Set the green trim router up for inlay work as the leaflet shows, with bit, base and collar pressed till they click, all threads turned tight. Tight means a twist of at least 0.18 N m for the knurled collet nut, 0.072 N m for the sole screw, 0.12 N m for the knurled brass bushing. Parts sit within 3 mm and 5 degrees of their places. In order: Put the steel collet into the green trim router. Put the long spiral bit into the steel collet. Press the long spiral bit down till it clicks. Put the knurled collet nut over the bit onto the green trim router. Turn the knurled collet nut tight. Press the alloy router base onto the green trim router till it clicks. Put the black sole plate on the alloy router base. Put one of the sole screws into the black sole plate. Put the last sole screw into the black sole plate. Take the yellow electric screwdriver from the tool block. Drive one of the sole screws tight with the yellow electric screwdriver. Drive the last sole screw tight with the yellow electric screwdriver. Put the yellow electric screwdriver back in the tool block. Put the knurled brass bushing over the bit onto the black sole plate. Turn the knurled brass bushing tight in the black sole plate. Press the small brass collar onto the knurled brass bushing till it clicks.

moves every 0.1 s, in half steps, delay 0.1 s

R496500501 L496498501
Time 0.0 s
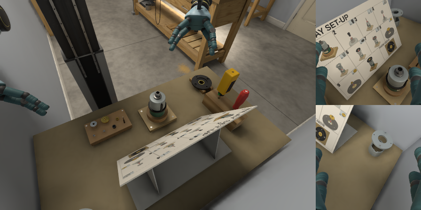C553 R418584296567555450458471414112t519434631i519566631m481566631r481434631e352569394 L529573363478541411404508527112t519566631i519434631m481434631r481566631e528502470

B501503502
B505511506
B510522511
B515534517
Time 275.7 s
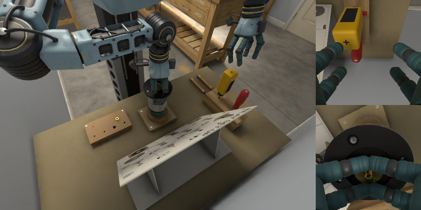C553 R502609350500600500498500600000t519496608i519505607m481506607r481496608e433549318 L579588371515595474586500551061t518538631i519461631m481462631r481539631e593535458

R497506503500646500500
R497508503502646499500
R497508503500646500500
R497506503500644500500
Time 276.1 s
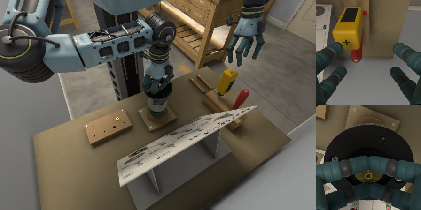C553 R502609350500600500572500570000t519496608i519505607m481506607r481496607e433553319 L579588371515595474586500551061t518538631i519461631m481462631r481539631e593535458

R497506503500644500500
R497508503500644500500
R497508503500646500500
R497508503500646500500
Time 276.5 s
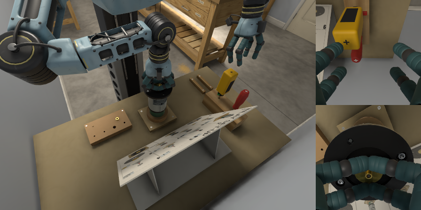C553 R502609350500600500600500495000t519496608i519505608m481506607r481496607e432557321 L579588371515595474586500551061t518538631i519461631m481462631r481539631e593535458

R499506503500646500500
R499508503500644500500
R499508503500644500500
R499508503500644500500
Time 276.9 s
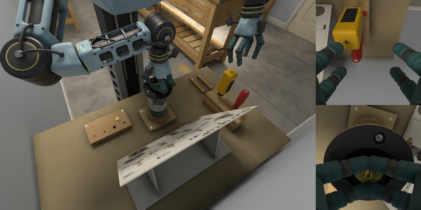C553 R502609350500600500564500423000t519496608i519505607m481506607r481496607e431561324 L579588371516595474586500551061t518538631i519461631m481462631r481539631e593535458

R498508501500646500500
R498508501500646500500
R498506501500646500500
R498508501501644502500
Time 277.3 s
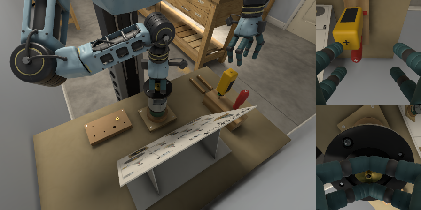C553 R502609350500600500487500401000t519496608i519505608m481506607r481496607e430567327 L579588371515595474586500551061t518538631i519461631m481462631r481539631e593535458

R496508501501620502500
R496508501501578502500
hold
hold
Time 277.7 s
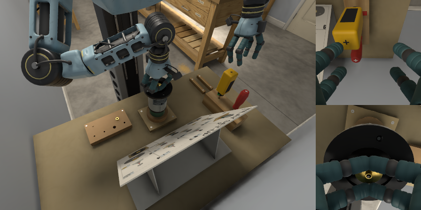C553 R502609350500600501427501432000t519496608i519505607m481506607r481496607e430572332 L579588371515595474586500551061t518538631i519461631m481462631r481539631e593535458

hold
hold
R496500501
R496492501500494500500
R496492501500458500500
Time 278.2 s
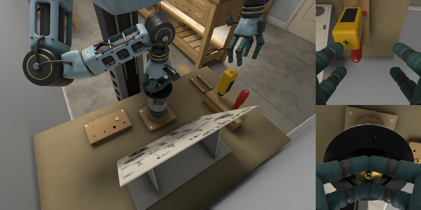C553 R502609350500600500423500436000t519496608i519505608m481506607r481496608e430572332 L579588371515595474586500551061t518538631i519461631m481462631r481539631e593535458

R496492501500416500500
R496496501500384500500e501466472
R498498501500370500500
R500500500500366500500
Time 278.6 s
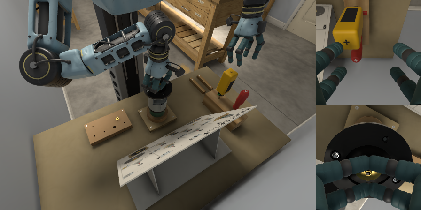C553 R502608350500600500452500412000t519496608i519506608m481506608r481496608e431570330 L579588371516595474586500551061t518538631i519461631m481462631r481539631e593535458

R500500500500366500500
R498498501502366499500
R498498501502366499500t500507494i500488490m500489491r500511490
R496498501502364499500t500504496i500492494m500494495r500507494
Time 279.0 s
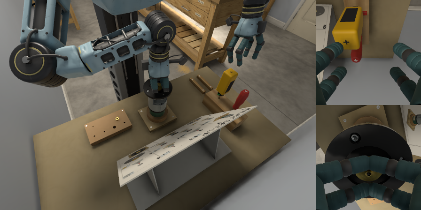C553 R502608350500600500528500404000t519496608i519506608m481506608r481496608e431565326 L579588371515595474586500551061t518538631i519461631m481462631r481539631e593535458

R498500501500364500500t500500499i500498498m500499498r500502498
R498500501499364498500t500499500i500500499m500501500r500499500
R498500501500366500500t500499499m500501499
R499500503500366500500t500499499i500500499e505472483
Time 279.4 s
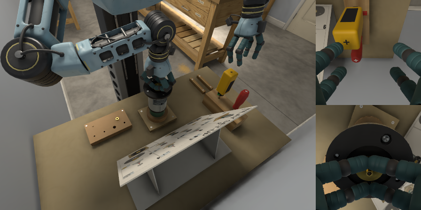C553 R502608350500600500588500452000t519494608i519506608m481507608r481495608e431560323 L579588371516595474586500551061t518538631i519461631m481462631r481539631e593535458

R499498503500366500500m500500499
R499498503500366500500
R498498501500366500500t500502499i500497498m500497498r500503497
R498500501500364500500t500506496i500491493m500491494r500508493
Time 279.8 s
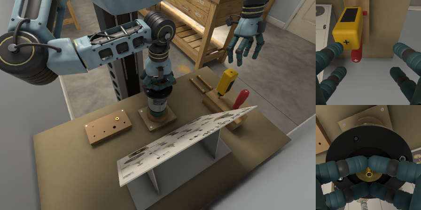C553 R502608350500600500596500527000t519493608i519507608m481508608r481494608e432556321 L579588371515595474586500551061t518538631i519461631m481462631r481539631e593535458

R498500501500364500500t500509493i500487488m500487489r500513488
R498500501500364500500t500506496i500492493m500491493r500508493
R498498501500366500500t500502499i500497498m500497498r500503498
R499500503500366500500t500498501i500502501m500502501r500498501
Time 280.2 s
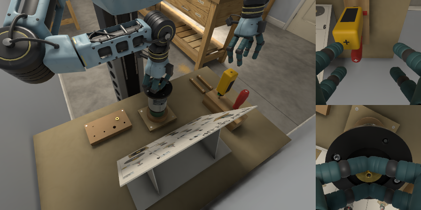C553 R502608350500600500549500587000t519495607i519505606m481506606r481496606e432553319 L579588371516595474586500551061t518538631i519461631m481462631r481539631e593535458

R499498503500366500500t500498501i500502501m500502501r500498501
R499500503500366500500
R498498501500366500500
R498500501500364500500t500503497i500495496m500495496r500505496e508478493
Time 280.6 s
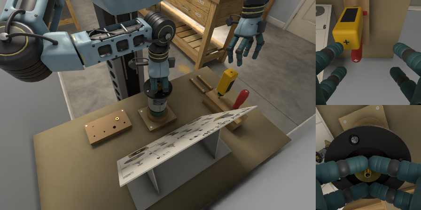C553 R502608350500600500474500596000t519493608i519507608m481508608r481493608e433550318 L579588371516595474586500551061t518538631i519461631m481462631r481539631e593535458

R498498501500364500500t500507494i500490491m500490491r500510491
R498500501500364500500t500508493i500488489m500488489r500512489
R498500501500366500500t500504497i500493495m500493495r500507494
R499500503500366500500t500501500i500499499m500499499r500502499
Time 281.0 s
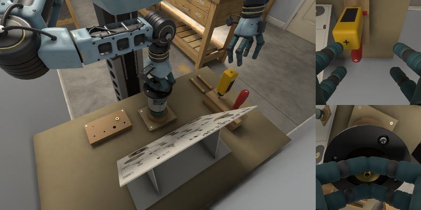C553 R502608350500600500413500550000t519495606i519505605m481506605r481496606e433547317 L579588371516595474586500551061t518538631i519461631m481462631r481539631e593535458

R499500503499372498500t500497502i500503502m500503502r500497502
R499506503499408498500t500497502i500503502m500503502r500497502
R498512501
R498510501500484500500t500502499i500498499m500499499r500501499
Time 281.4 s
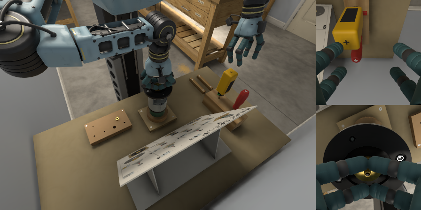C553 R502608350500600500402500480000t519492607i519507607m481509607r481494607e434545316 L579588371515595474586500551061t518538631i519461631m481462631r481539631e593535458

Rt500506496i500491494m500492494r500508494
Rt500510493i500486489m500487489r500513489
R496504501t500509495i500488491m500488491r500512491
Ri500489492r500511492
